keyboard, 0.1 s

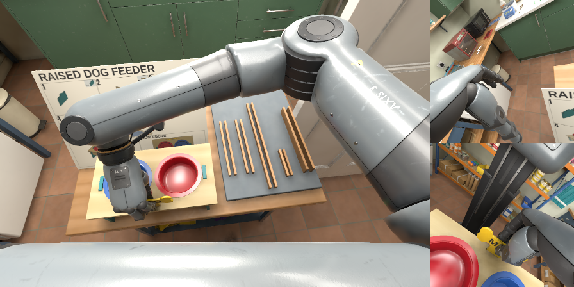R -152 488 127, 6 100 -3, 16 -4 -99, 0, tips 17 38 122, 24 52 124, 6 52 123, -13 37 59. L -501 292 350, 0 100 0, 70 0 -71, 96, tips 17 13 122, 29 -106 123, 6 -107 125, -18 -107 121. Base. Head 0 60. Camera 625, 0 86 50, 100 0 0

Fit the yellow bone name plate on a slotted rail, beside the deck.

R> f1
